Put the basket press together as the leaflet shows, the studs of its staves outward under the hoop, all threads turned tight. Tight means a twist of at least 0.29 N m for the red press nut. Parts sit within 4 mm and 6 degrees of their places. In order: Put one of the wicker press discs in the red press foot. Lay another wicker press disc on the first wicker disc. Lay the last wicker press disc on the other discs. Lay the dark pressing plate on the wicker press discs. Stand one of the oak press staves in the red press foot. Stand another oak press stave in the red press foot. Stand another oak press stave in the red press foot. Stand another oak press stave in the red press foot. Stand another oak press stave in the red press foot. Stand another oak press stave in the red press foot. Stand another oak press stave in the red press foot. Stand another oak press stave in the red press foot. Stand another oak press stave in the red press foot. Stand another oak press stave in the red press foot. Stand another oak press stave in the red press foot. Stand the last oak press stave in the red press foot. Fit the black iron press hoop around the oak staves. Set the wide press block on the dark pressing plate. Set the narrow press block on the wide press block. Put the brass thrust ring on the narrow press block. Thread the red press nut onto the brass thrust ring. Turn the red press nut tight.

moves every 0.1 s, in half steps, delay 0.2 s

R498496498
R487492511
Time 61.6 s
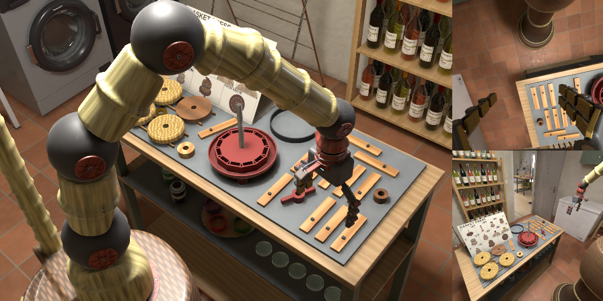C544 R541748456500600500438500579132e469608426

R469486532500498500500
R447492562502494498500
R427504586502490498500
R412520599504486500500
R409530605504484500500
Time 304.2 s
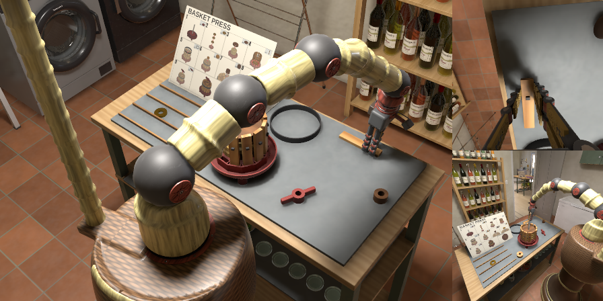C544 R598814571490599510431501427029e538682510

R472418478499496492500
R444432451499492488500
R421438437499488482500
R407442430498486480500
R396450427496484478500
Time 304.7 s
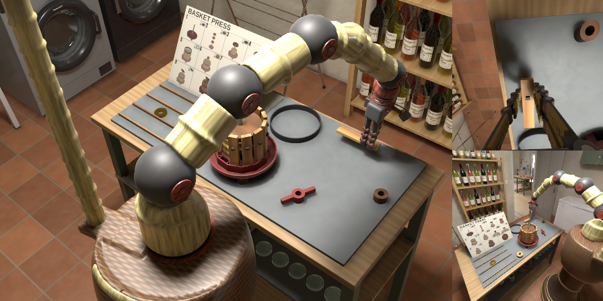C544 R591800565497599510434505425029e530658506

R390454427496482476500
R393458433496482474500
R408464444498484476500
R423472458498486480500e439456487
R436476469497488482500
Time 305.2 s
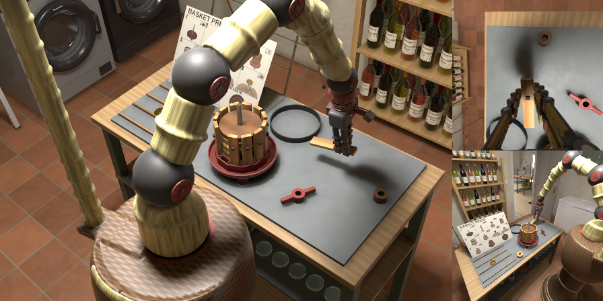C544 R565789547518598510448518417029e510632499

R442480473497488482500
R442480473500488480500
R440480471500488480500e427502462
R440480471500488480500
R440482475498486480500
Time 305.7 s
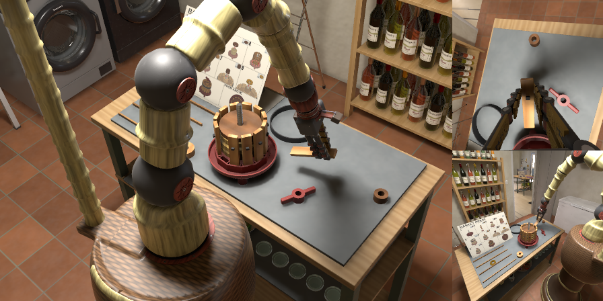C544 R550784539533594512461525411029e490629488

R438480477498484478500
R432480474498484474500e431504458
R428478474500482472500e440496471
R417476479499478466500e438496479
R403474478497474460500
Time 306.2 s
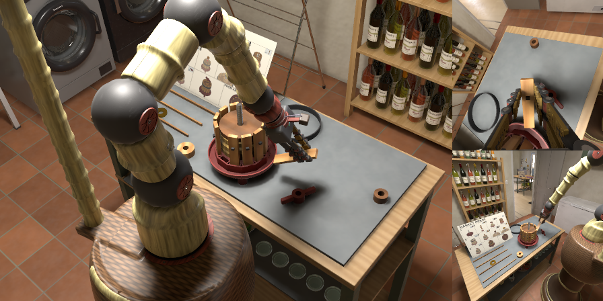C544 R533779533551585516479530407029e470630476

R395474481498472456500
R399474486500472456500e439520507
R406478490499472458500
R412480497497472458500
R414484499498472456500
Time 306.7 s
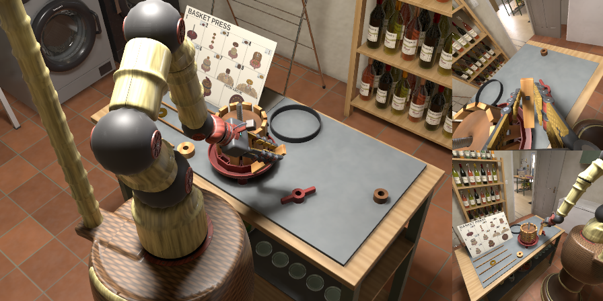C544 R509773528573562529512531406029e454633473

R411482503498472456500
R407482506498470454500
R400482516498468450500
R394484525498468446500
R392488539498468446500
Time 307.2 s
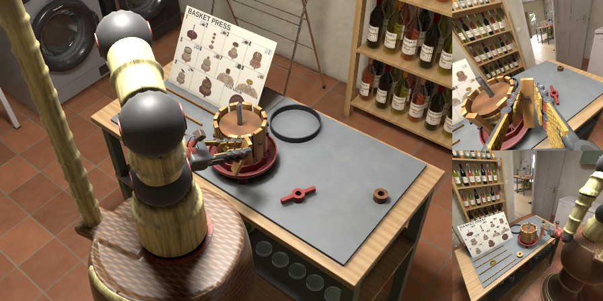C544 R485769530581532549545518413029e434646481

R401496552496468450500
R445506554497478466500
R496516548499490484500
R525516532
R523510516
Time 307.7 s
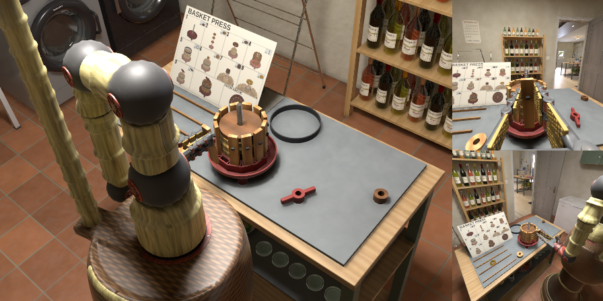C544 R463768542574502567567495426029e419664488

R512502503498500500500
Re454502573
Re452502574
Re456504567
hold
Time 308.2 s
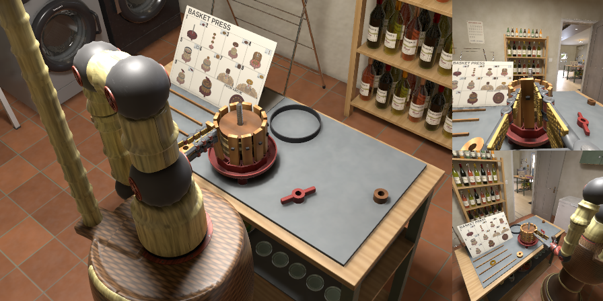C544 R467770546573502568568494427029e420665493

Re463504555
Re461504555
R504498494
R506498495
Re465506557
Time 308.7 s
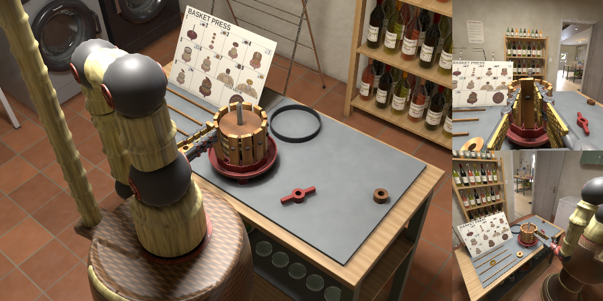C544 R467770546574502568568494426029e420665493

Re465504557
Re466506549
Re477506532
hold
hold
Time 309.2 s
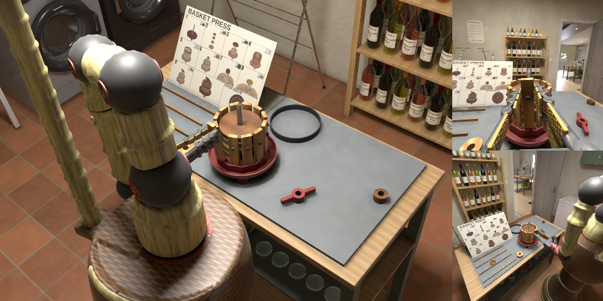C544 R468770546574502568568494427029e416665499

hold
hold
R500498498
hold
hold
